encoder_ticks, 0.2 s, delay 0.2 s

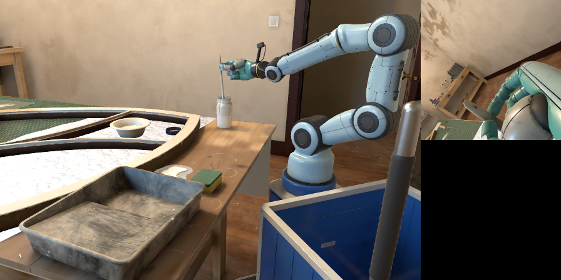R joints -19 -63 53 126 -25 -21 110, 637 217 1042, 42 90 -10, 90 -43 -3, 2, tips 21 40 128, 22 66 129, 8 53 75, -12 51 67, -26 50 60. Camera -740 768 1251, 88 -33 -34, -35 -94 0
1833,1328,2648,3478,1765,1808,3302,2,21,40,128,22,66,129,8,53,75,-12,51,67,-26,50,60

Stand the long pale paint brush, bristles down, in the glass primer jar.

1834,1309,2730,3497,1829,1733,3230,1,21,39,128,22,67,129,8,53,75,-13,51,67,-25,49,60
